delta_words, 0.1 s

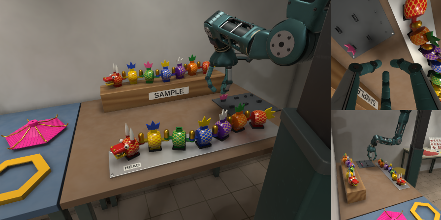R 201 292 698, -3 100 -5, -69 -6 -72, 25, tips 0 -20 152, 18 10 152, -18 11 153. Base. Camera 1187, -2 47 88, 100 5 0

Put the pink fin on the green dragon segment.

R right 24 down 16 away 59 tipaway 2 tipright 1 close 1i499500501m501500500
